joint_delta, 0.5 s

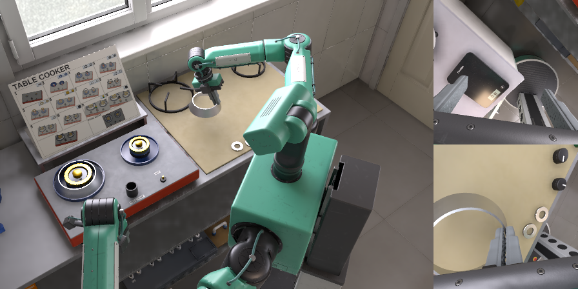R joints 95 78 -103 102 -84 103 -72, 436 -521 147, -39 -4 -92, -92 -8 39, 3. L joints 101 70 -77 130 -72 105 -117, 406 310 322, 0 0 -100, 0 -100 0, 110. Torso joints 615. Base. Camera -18 764 1428, 22 -63 -75, -93 -36 3

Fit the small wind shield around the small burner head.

R512371520508570500639497 L500500500501501500500500 B500500500
